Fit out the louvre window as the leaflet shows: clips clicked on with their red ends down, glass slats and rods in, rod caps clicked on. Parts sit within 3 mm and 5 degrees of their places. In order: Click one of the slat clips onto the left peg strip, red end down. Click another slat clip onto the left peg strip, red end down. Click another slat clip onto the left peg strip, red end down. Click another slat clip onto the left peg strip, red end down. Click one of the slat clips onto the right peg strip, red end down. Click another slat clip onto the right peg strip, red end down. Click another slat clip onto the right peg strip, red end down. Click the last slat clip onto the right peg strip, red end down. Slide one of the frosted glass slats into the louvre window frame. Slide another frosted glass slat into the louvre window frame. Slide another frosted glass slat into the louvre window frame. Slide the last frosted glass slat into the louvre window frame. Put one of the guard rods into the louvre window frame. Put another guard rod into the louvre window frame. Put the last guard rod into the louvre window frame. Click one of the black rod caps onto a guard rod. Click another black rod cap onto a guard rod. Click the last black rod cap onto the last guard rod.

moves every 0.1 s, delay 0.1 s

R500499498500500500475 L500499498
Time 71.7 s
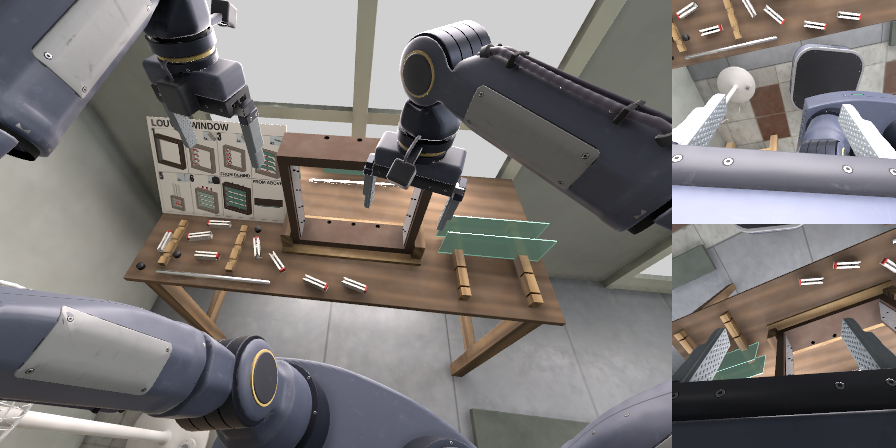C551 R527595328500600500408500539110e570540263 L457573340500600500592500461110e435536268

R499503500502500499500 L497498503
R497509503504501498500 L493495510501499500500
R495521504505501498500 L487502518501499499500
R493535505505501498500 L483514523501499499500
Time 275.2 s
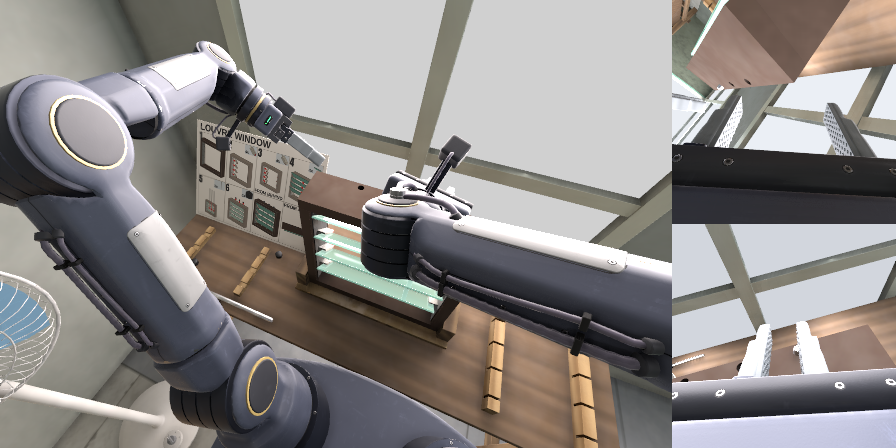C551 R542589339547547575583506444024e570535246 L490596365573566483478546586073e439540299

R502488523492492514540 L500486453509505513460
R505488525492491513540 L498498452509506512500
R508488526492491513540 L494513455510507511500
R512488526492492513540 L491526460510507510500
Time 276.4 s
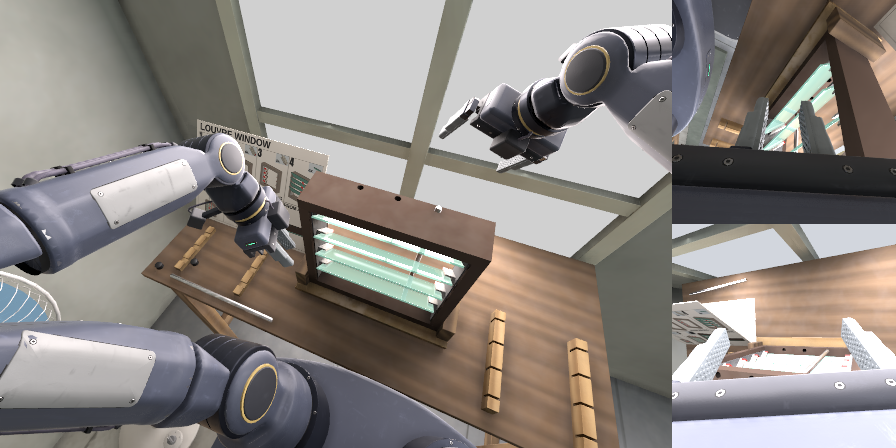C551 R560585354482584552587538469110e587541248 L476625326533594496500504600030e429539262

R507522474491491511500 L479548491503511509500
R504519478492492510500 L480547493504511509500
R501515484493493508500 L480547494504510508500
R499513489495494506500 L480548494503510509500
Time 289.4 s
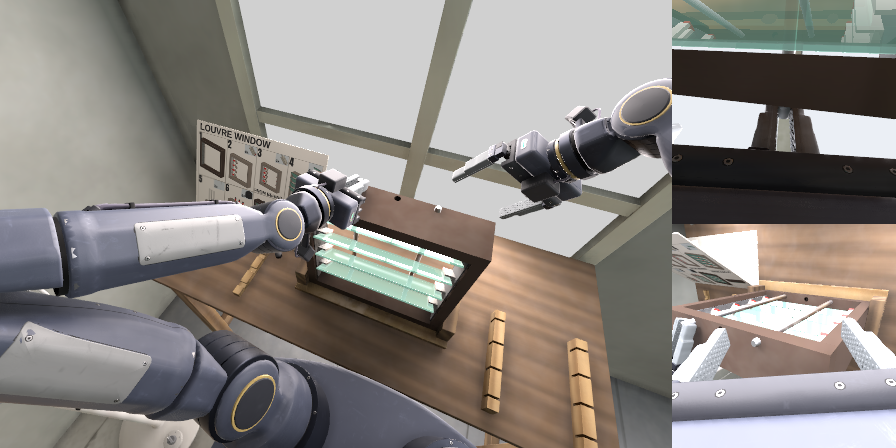C551 R562598341455584531581553476110e594543245 L511601354558534574422500562011e426540268

hold
hold
hold
hold
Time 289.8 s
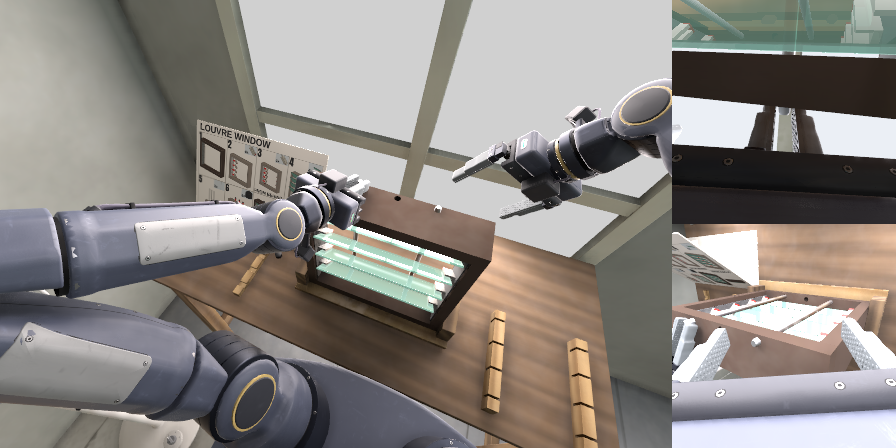C551 R563598341455584531581553476110e594543245 L511601354558535574422499562022e427539268

hold
L500498499
L498493497
L496487494
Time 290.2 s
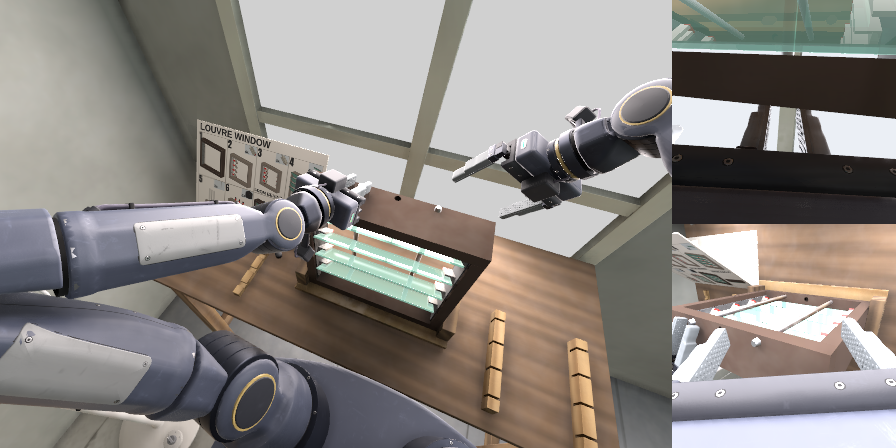C551 R563598341455584531581553476110e594543245 L511601354558535574422499562024e427539267

L494483492
L494482492
L496488494
hold
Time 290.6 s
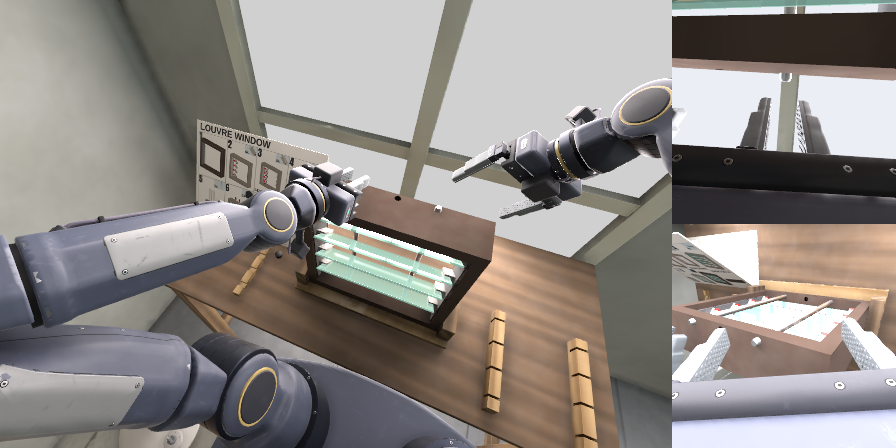C551 R563598341455584531581553476110e594543245 L509595352558535574422499562024e426541257

hold
hold
L499498499
R500495499e501496500 L499494499e501495498
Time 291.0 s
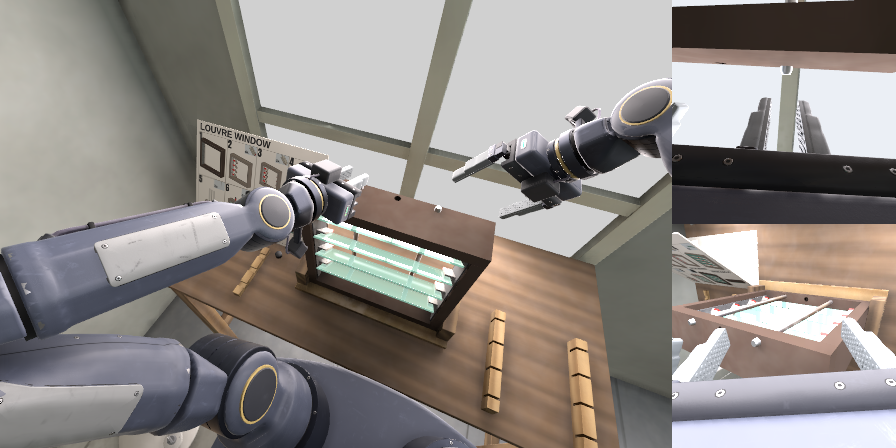C551 R563598341455584531581553476110e594543245 L509594351558535574422499562024e426541255

R500487499e501488500 L500487499e501487499
R499479499e500482500 L500479499e501481499
R499475499e500479500 L499475499e502480496
R500474499e500479500 L499474499e503479495
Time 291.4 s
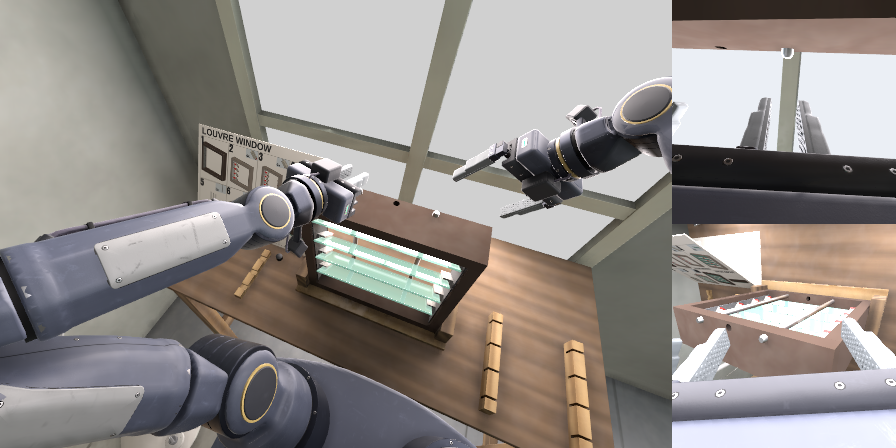C551 R563597341455584531581553476110e594544245 L509593351558535574422499562024e427541255

R500477499e500479500 L500477498e501479498
R499481499e500480500 L500482498e499480502
R499486499e501480500 L500486499e497480507
R499493499e501488500 Le497487506
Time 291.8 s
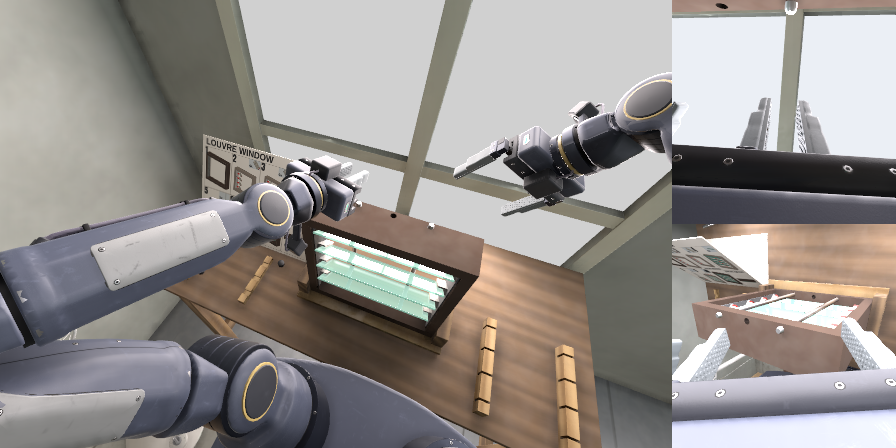C551 R563596341455584531581553476110e594544245 L509592351558535574422499562024e427541254

hold
hold
hold
L499498499
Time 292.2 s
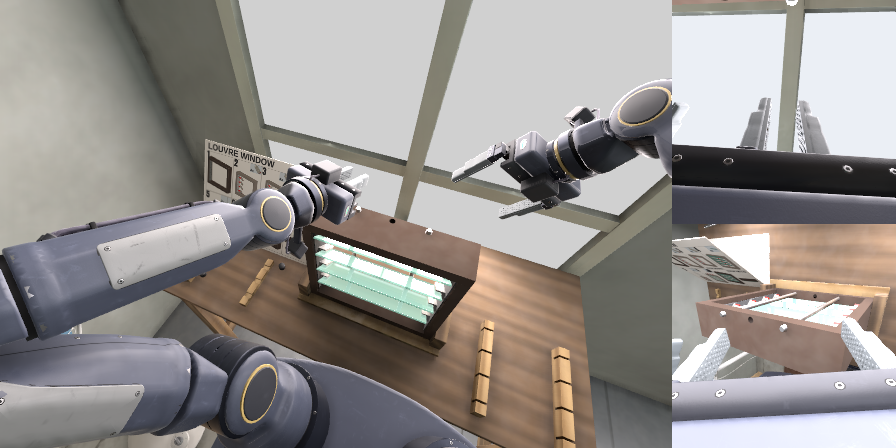C551 R563598341455584531581553476110e594544245 L509594351558535574422499562024e427541255

B500501499
B502506491
B506516477
B510528461
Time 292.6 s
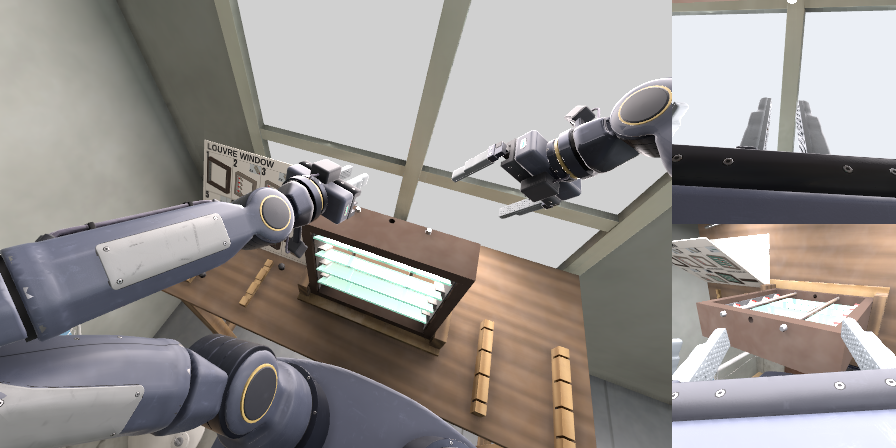C551 R562598342455584531581553476110e594544246 L509594351558535574422499562024e426541256

B514537447
B517543438
B519547433
B519547432
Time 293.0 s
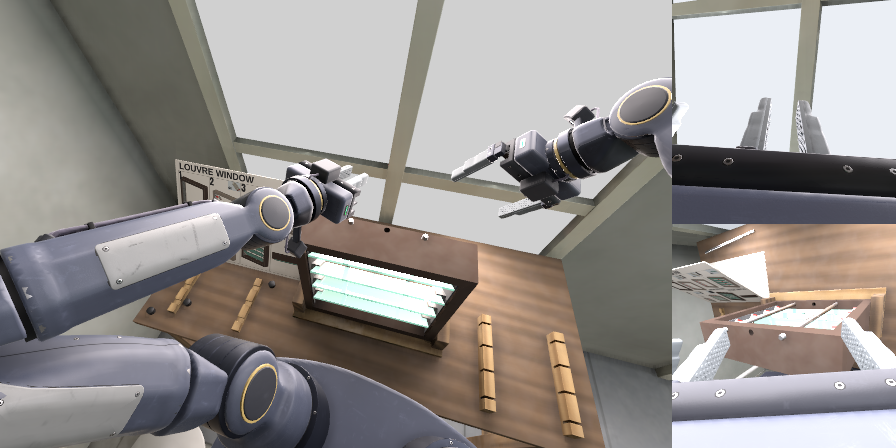C551 R562598342455584531581553476110e594544246 L509594351558535574422499562024e427541255

B518544436
B515538445
B511528459
L502499497500500500500 B506518474
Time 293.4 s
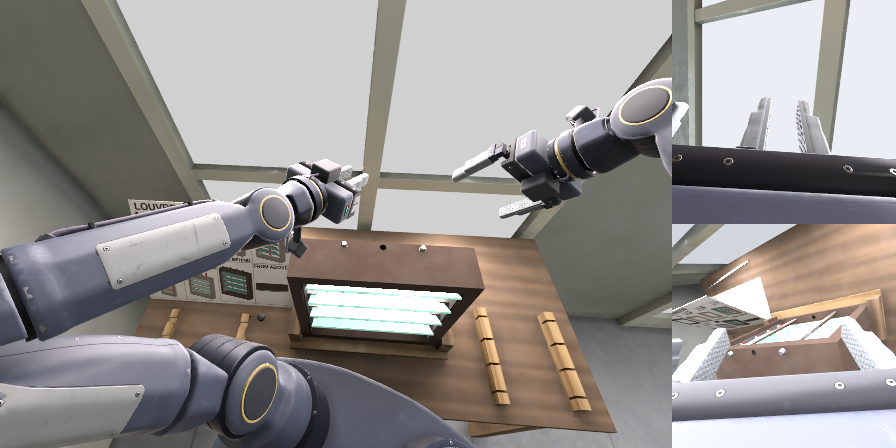C551 R563598341455584531581553476110e595544244 L509594351558535574422499562024e428541254

R503499496
hold
hold
hold
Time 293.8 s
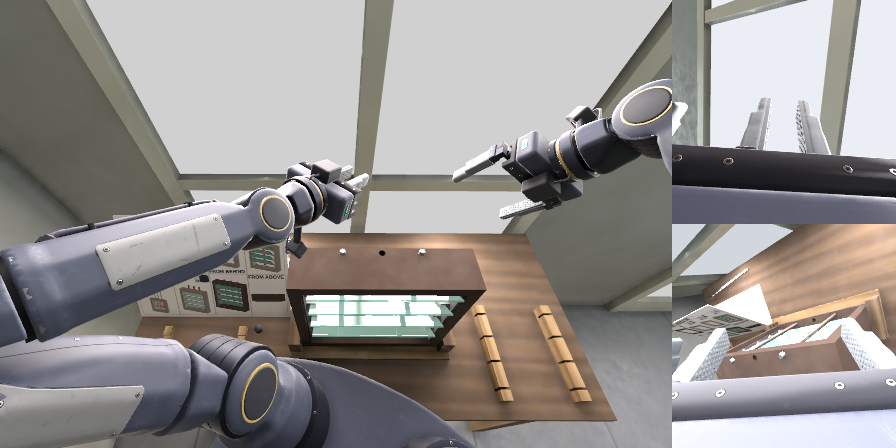C551 R563598341455584531581553476110e594544245 L509594351558535573422499562024e427541255

hold
L499499499
hold
hold
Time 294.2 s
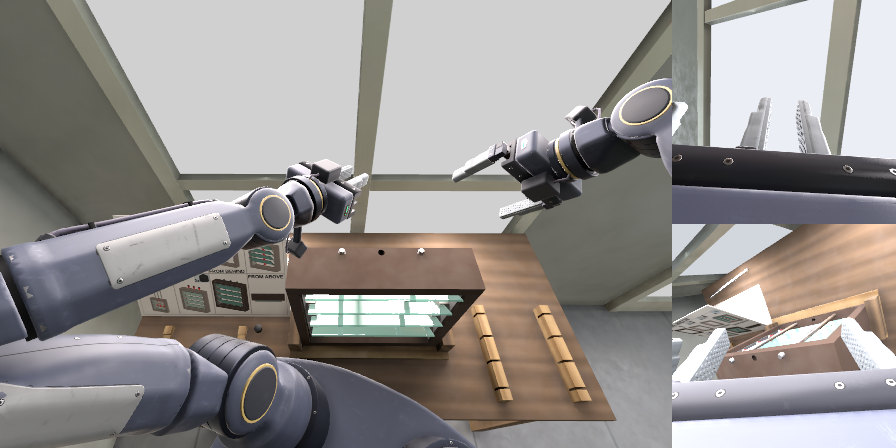C551 R563598341455584531581553476110e594544245 L509594351558535573422499562024e427541255

hold
L497499497502502504500
L495500495503504508500
L493501494504506511500
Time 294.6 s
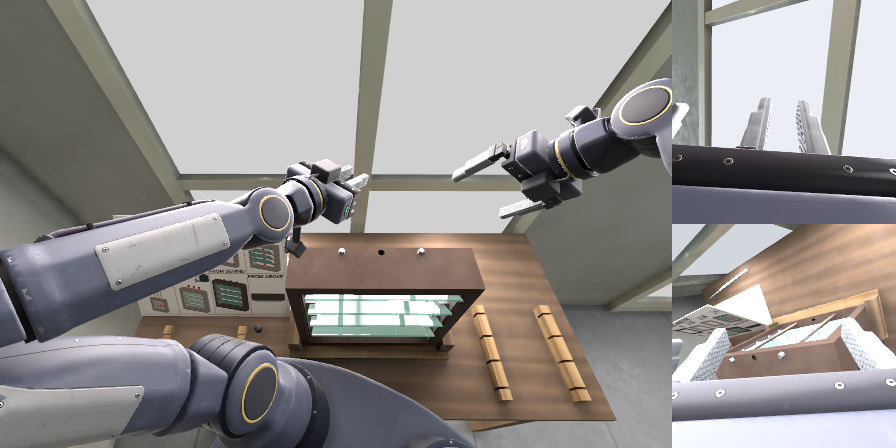C551 R563598341455584531581553476110e594544245 L509594351558536573422497563024e427541254

L492503496505508513500
L492505498505509514500
L493507499505509514500
L493509500506510514500
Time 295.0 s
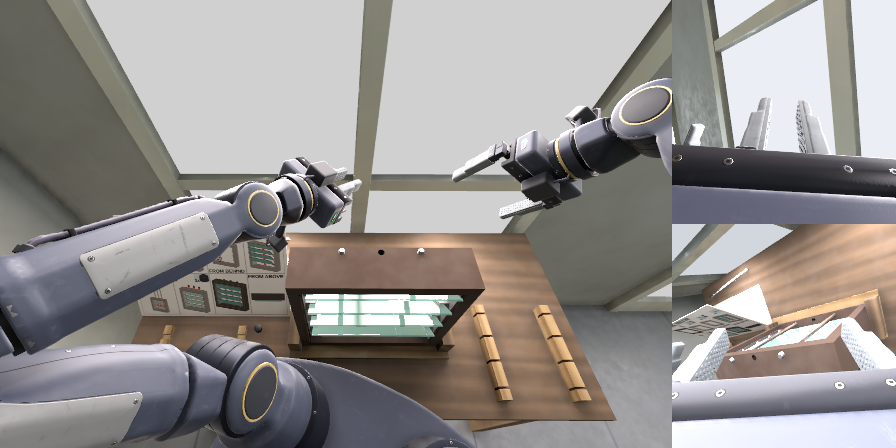C551 R563598341455584531581553476110e594544245 L506595350559542569432478570024e427542251

L493509501506511514500
L493509502505511514500
R499498497 L492510503505511514500
R499493489503501498500 L493510504505512513500
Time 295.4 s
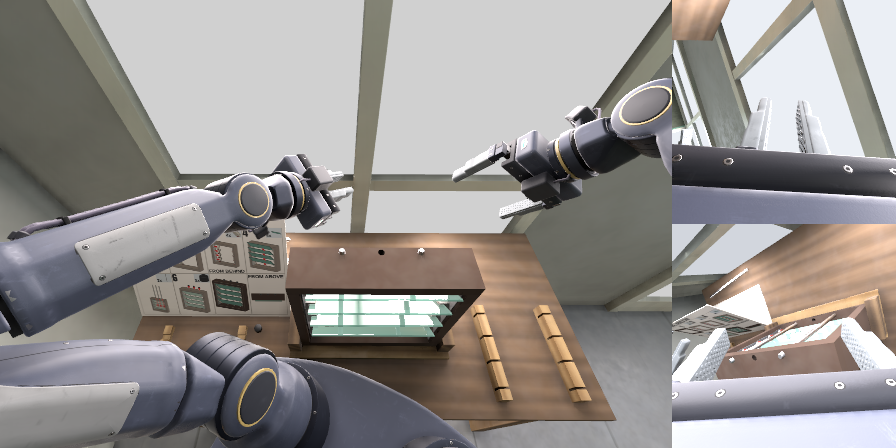C551 R563598341455584531581553476110e594544245 L503599350560549564451459577024e424543254

R497488479505502495500 L493510504505512512500
R490489468508503492500 L492510503506512513500
R483492462511504490500 L492510504506513513500
R476496461512505489500 L493510505506513512500
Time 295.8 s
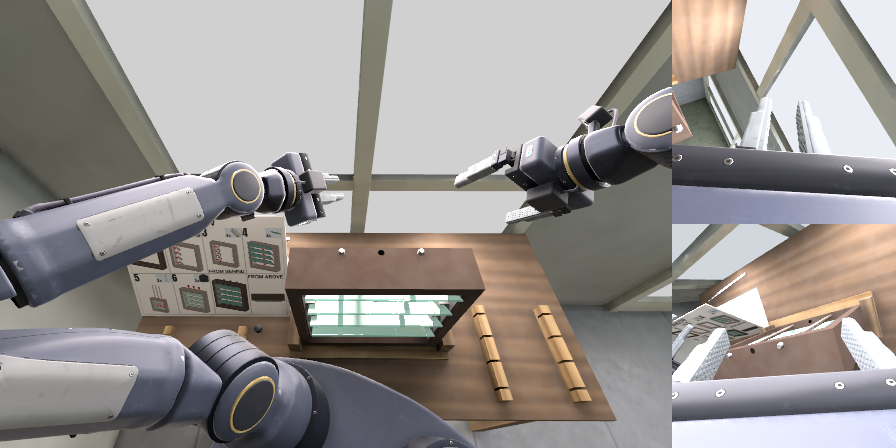C551 R561594333462584539584549477110e588539232 L500604352561556557475445580024e421543259

R470498464512505489500 L493511506506512512500
R464502471511505490500 L493511506506512512500
R461505481508504491500 L493511506505513511500
R461508495505503494500 L494511508505514511500
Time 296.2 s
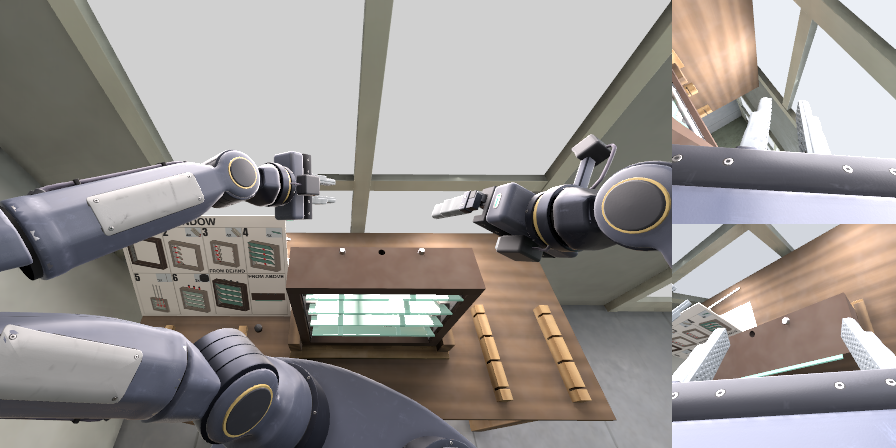C551 R548594319479580556590539479110e574538209 L497609355560562550502436577024e421542266

R465509509501501499500 L494511508506513511500
R468511520498499502500 L494511508506513511500
R471511528496498505500 L493510508506514511500
R474511536494496507500 L493510509506514511500
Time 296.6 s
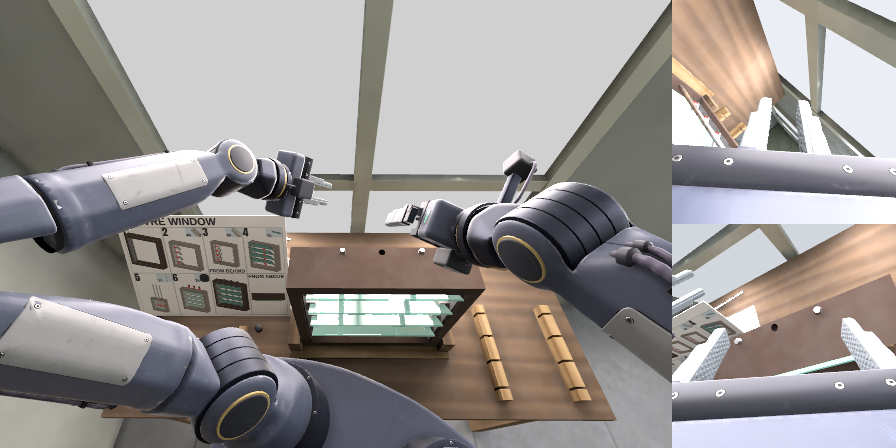C551 R532598321484579558591535478110e581537221 L494614359559568543528432568024e424541272

R477514540492494508500 L493510508505514511500
R486517541491492509500 L493510508505514511500
R498516536490490509500e522530557 L493510509506514510500
R516514523491488508500e529533538 L493509508506514510500
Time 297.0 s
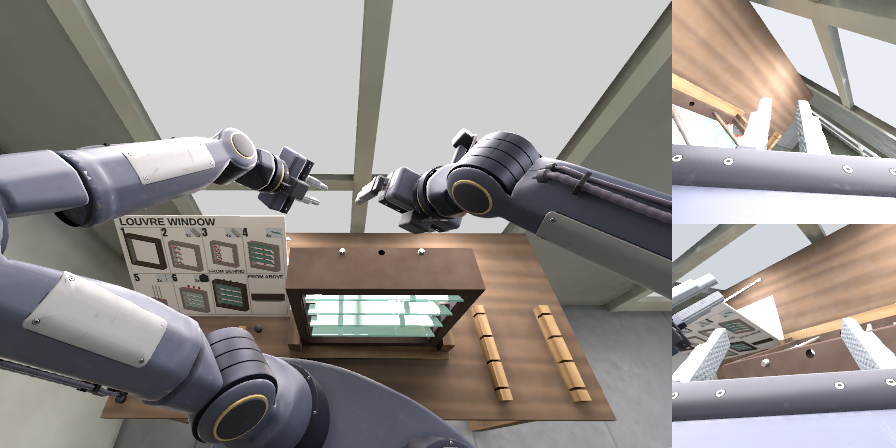C551 R522604338469583547588543481110e593545253 L491619362556574537553434553024e429539277

R530513510492486507500e533532519 L492509508506515510500
R541510497493486506500 L492509508505515509500
R546509488494486504500 L492510509505515510500
R546508483496486502500 L492510510505515510500
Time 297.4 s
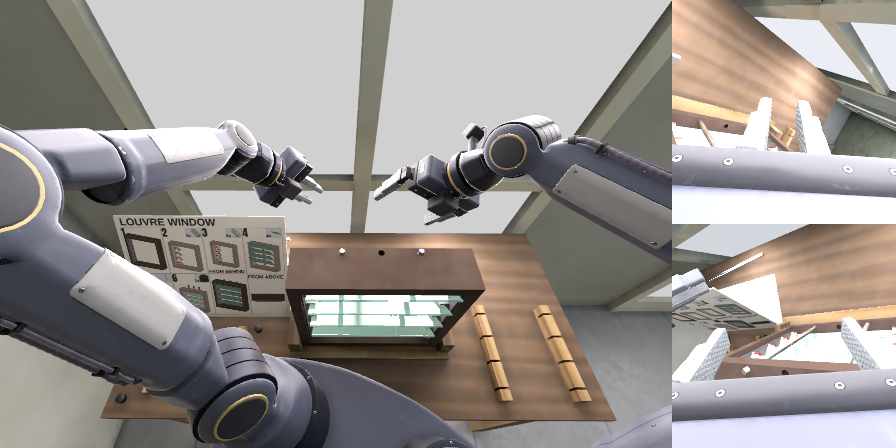C551 R534610344453584528586550492110e606558263 L487623367553579531572439534024e436537284

R542507481497487501500 L491510510505515509500
R531507483498489501500 L491510511505515509500
R522507486498491501500 L491510511505516509500
R511504492499495500500 L491511510505516509500e518502518
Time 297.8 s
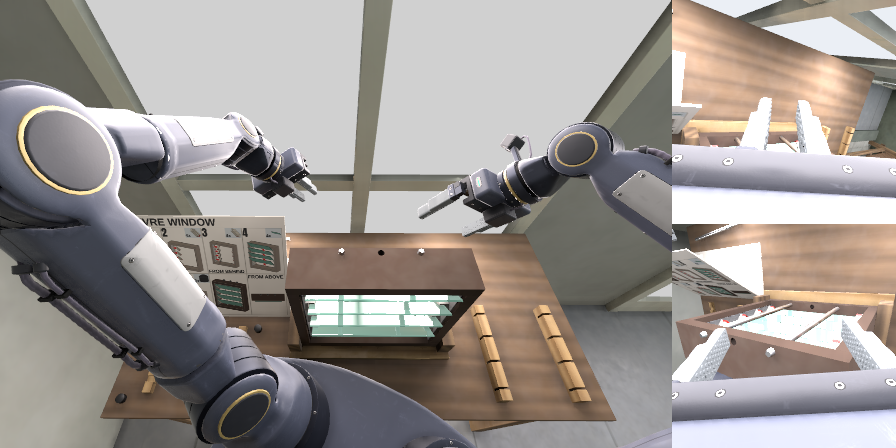C551 R550613338447584516585553505110e616566258 L484627371548584526584447514024e444536292

L490511510505515509500
L491511510504515508500
L490512511504516508500
L491513511504516508500
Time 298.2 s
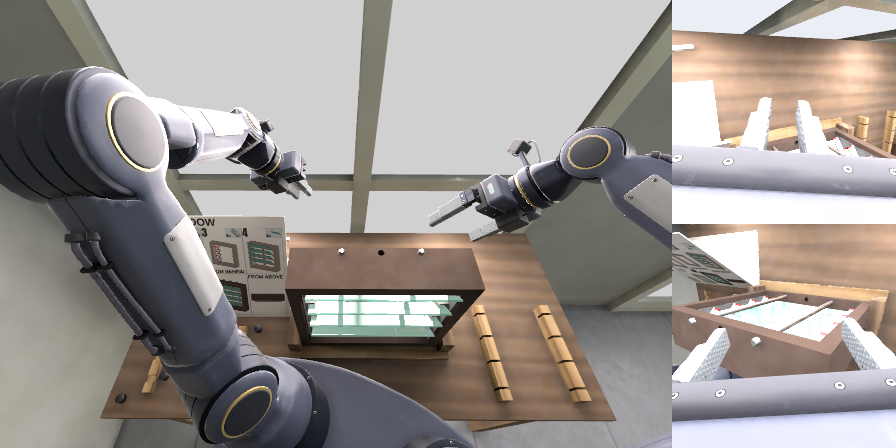C551 R554615335446583511584553510110e617567257 L479633377542589521591460487024e450538299

L491513511504516508500
L490514510504516508500
L490516510504516508500
L490517510505516508500
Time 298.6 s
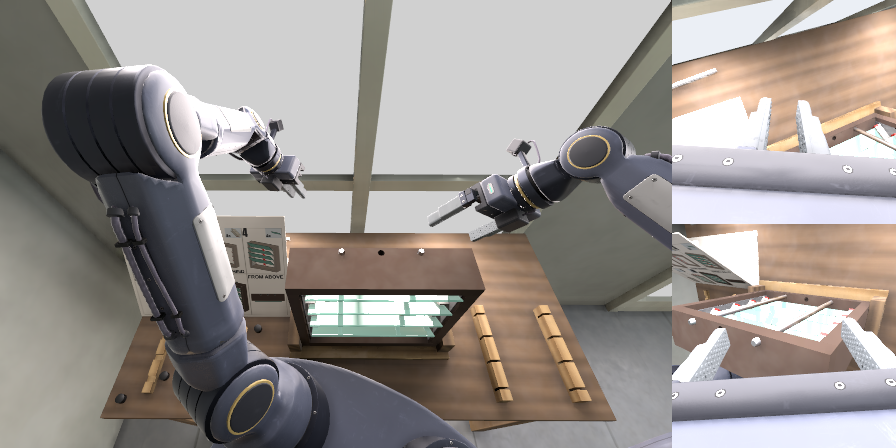C551 R554615335446583511584553509110e617567257 L475639382535592516588473462024e454541307

L490518509504516508500
L490519508504516508500
L490521508504515508500
L489522508505515508500
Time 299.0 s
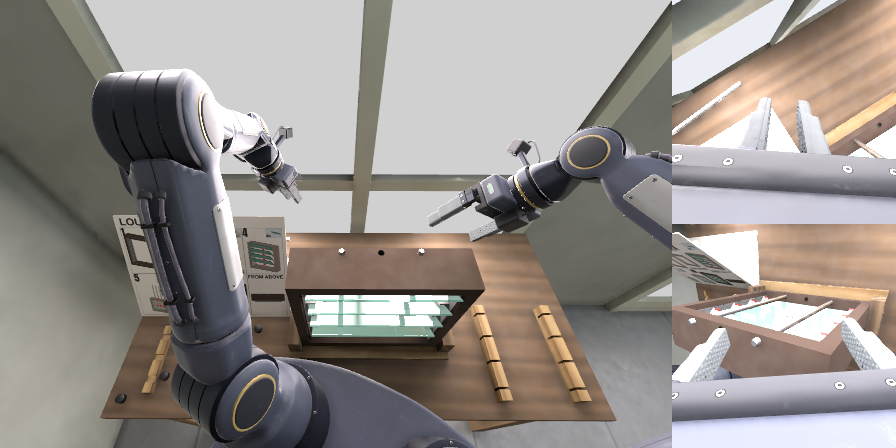C551 R554615335446583511584553509110e617567257 L471648386528595514578486440024e457545315

L490524506505516508500
L490526505504516508500
L490528505504515508500
L490530505505515508500
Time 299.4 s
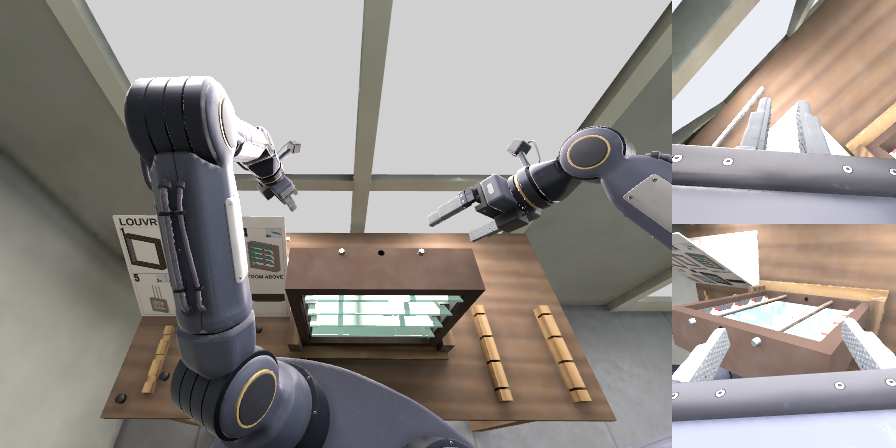C551 R554615335446583511584553509110e617567257 L467659390519597514562499422024e458550322

L490531504504515509500e507516518
L490533503504516509500e508518519
L491534502504516509500
L491536501503516509500
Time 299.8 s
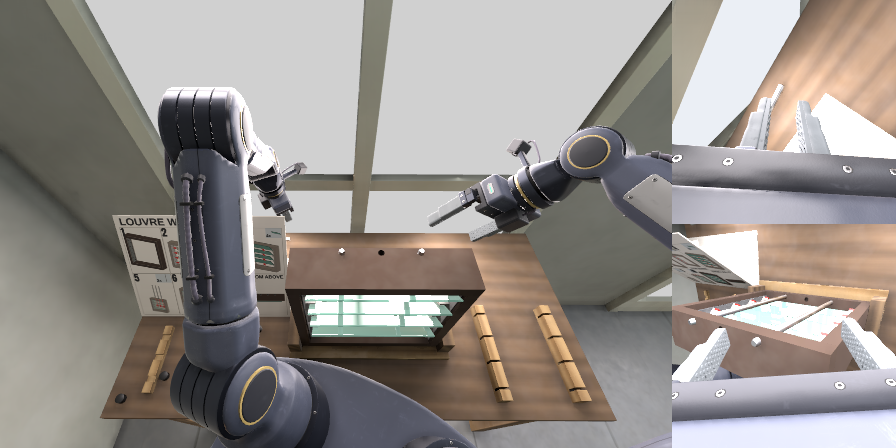C551 R554615335446583511584553509110e617567256 L462673392510598517541511410024e460557330

L492535501502515509500
L495530501501513507500
L496525501500511506500
L497520500500510505500
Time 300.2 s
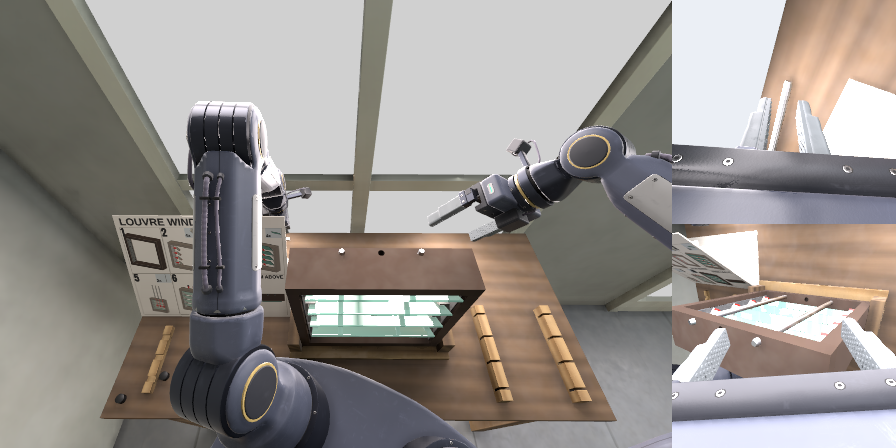C551 R554615335446583511584553509110e617567256 L459688393502598518518517403024e462566338

L499514499500507503500
L500506500500504501500
hold
hold
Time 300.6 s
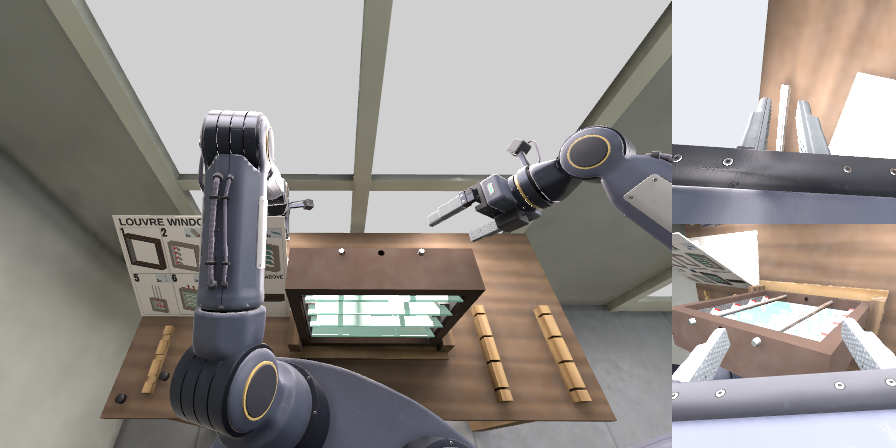C551 R554615335446583511584553509110e617567256 L458695393499598517506517402024e463571341

L499499499
L499501499
L500507500500499500500
L500515501
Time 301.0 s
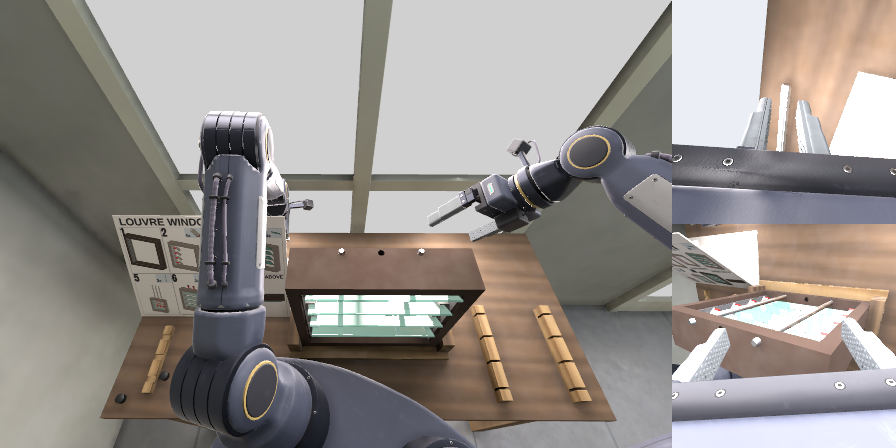C551 R554615335446584511584553509110e617567256 L458696394499598517506517402024e462571342

L500519502500499501500
L500519502
L500515501
L499510499
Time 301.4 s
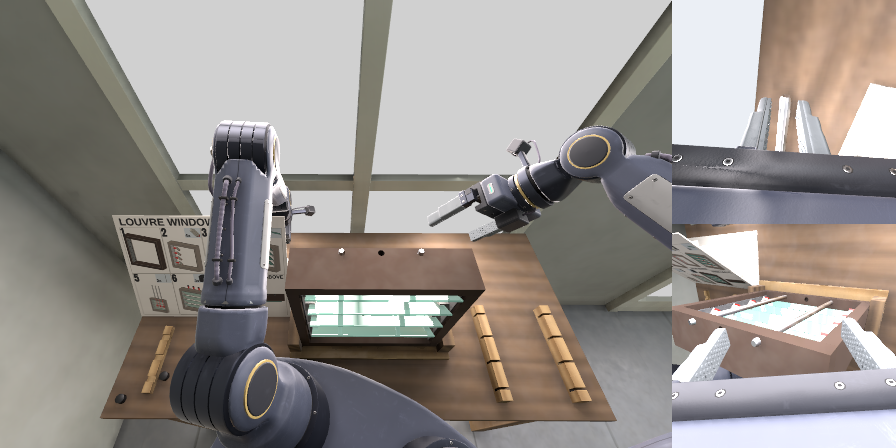C551 R554615335446583511584553509110e617567256 L458704395498599517507517402024e463577345

L500504499
hold
L500500500500500500486
hold
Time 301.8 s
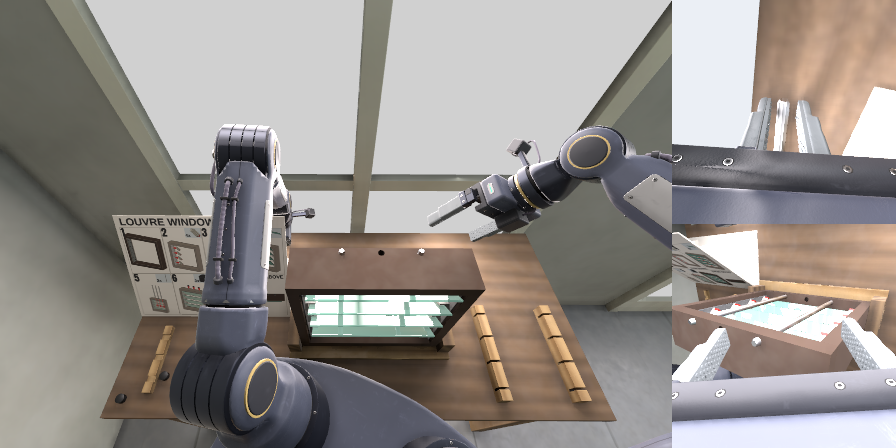C551 R554615335446584511584553509110e617567256 L458706395498599517507517402024e463580347

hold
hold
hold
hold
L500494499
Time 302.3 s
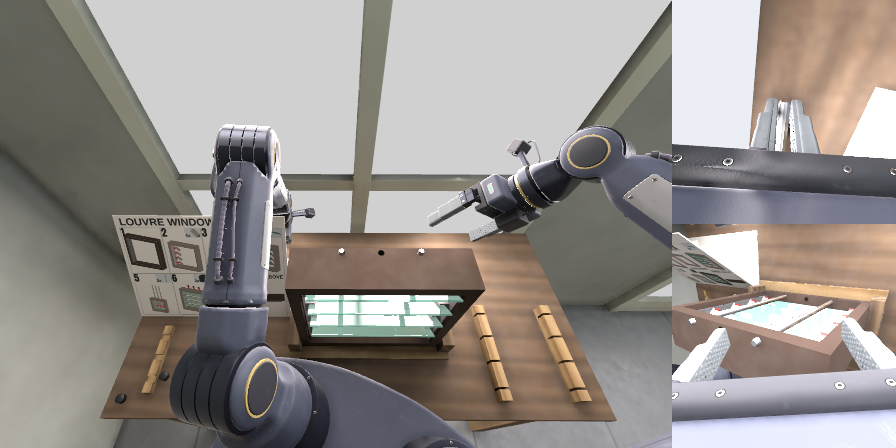C551 R554615335446583511584553509110e617567256 L458706395498599517507517402012e463580347

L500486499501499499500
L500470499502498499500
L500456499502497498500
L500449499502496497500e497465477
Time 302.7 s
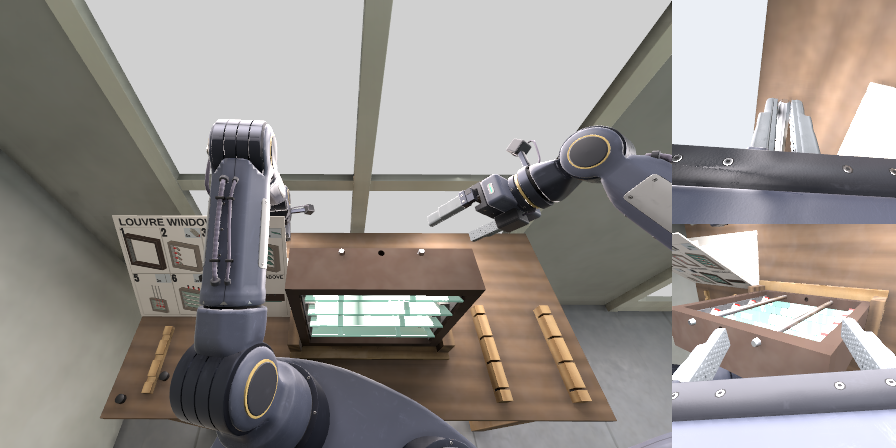C551 R554615335446584511584553509110e617567256 L458700395499598518508519402012e463574343

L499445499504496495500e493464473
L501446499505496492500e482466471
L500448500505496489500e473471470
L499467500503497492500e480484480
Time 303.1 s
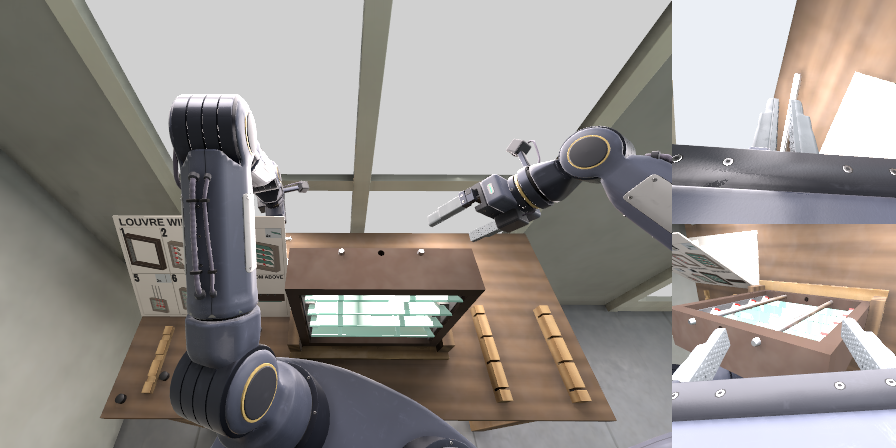C551 R554615335446583511584553509110e617567256 L458677395506597524516523404010e458558332

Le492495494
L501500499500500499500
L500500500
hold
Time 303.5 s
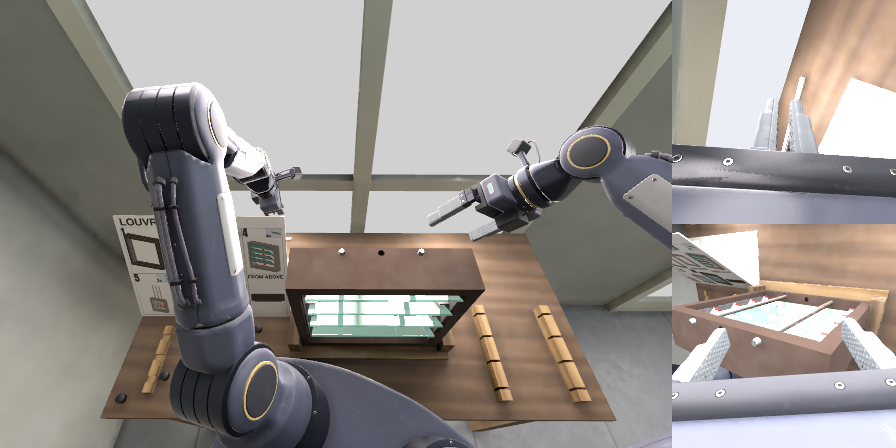C551 R554615335446583511584553509110e617567257 L458668395512596527520524405010e452554326

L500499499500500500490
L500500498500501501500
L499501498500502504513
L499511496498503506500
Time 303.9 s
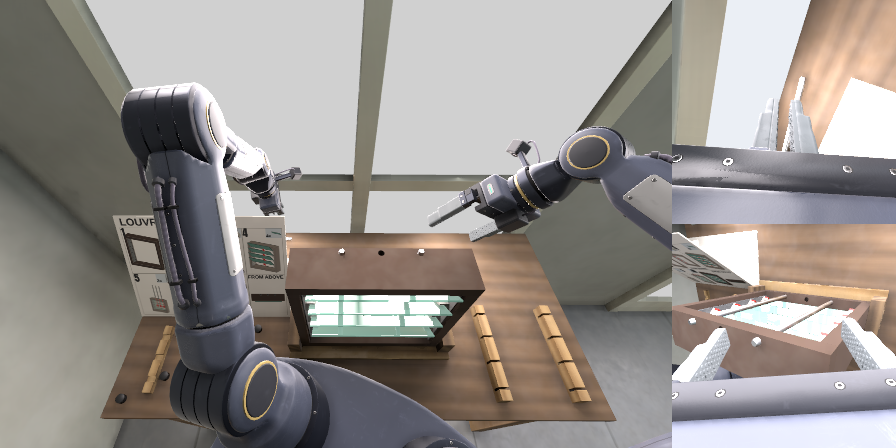C551 R554615335446583511584553509110e617567257 L458669395512596527519524405006e452554327

L503526494496505507500
L504537496495505507500
L503541500495504507500
L501537502496503506500
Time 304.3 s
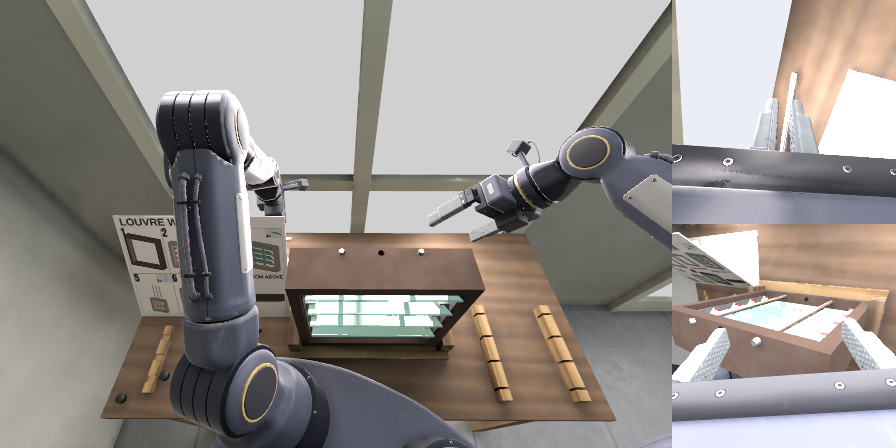C551 R554615335446584511584553509110e617567257 L459676393505597522512522403011e459559333

L500528502
L500520501500501501500
L500516501
L500510500
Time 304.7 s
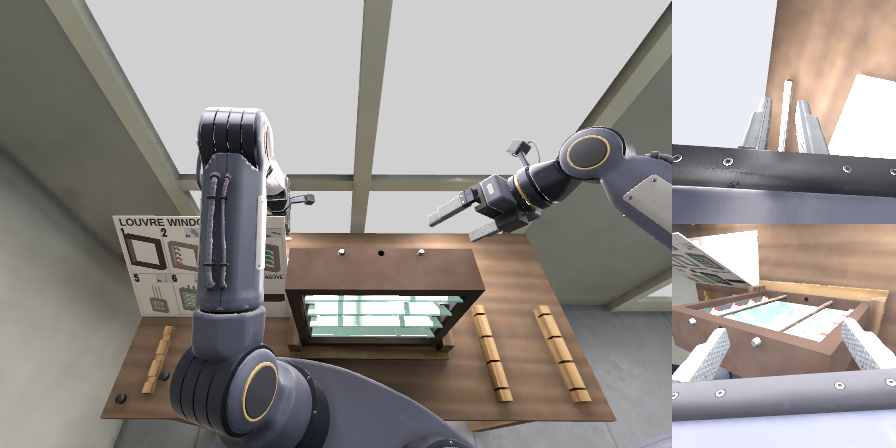C551 R554615335446584511584553509110e617567256 L459692394499598518507518402023e463569340

hold
L500499499
hold
hold
